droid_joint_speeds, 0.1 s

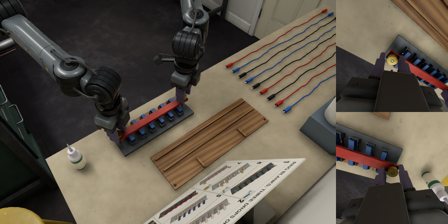R joints -11 7 -21 98 -25 -84 7, 316 -119 69, 0 0 -100, 64 -77 0, 34. L joints -17 10 -20 103 -26 -83 81, 278 134 69, -1 0 -100, 54 -84 0, 34. Torso joints 757. Base. Camera 747 -177 710, -53 28 -80, 47 88 0

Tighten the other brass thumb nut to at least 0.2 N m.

[0.22, 0.12, 0.03, -0.15, -1.42, 0.11, -0.72, 0.64, -0.07, -0.05, -0.13, 0.04, 1.02, -0.03, 1.10, 0.64, 0.002, 0.000, 0.000, 0.00]
